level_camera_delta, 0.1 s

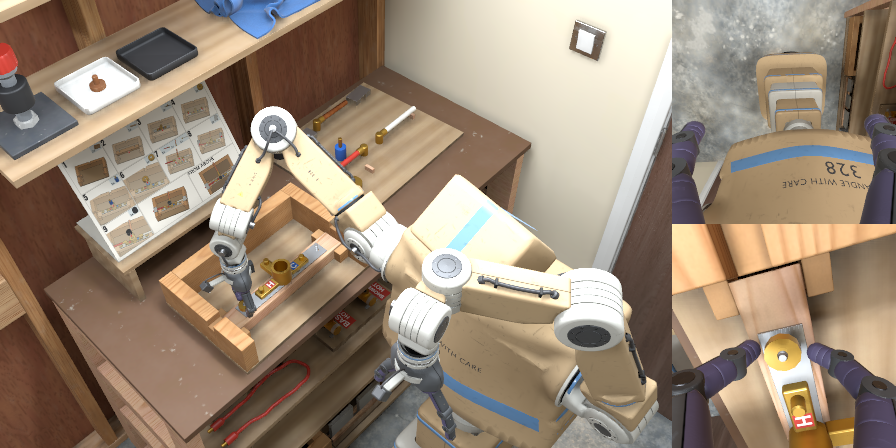R -276 1375 1012, 1 100 1, -50 0 86, 38, tips 0 -27 146, 0 27 147. L 80 1051 569, 0 100 0, -71 0 71, 126, tips 0 75 146, 0 -74 147. Base. Camera 1446, -3 74 68, 100 4 0

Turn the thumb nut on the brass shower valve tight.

R500500500500500500498t500503500i500497500 L500500500 B500500500
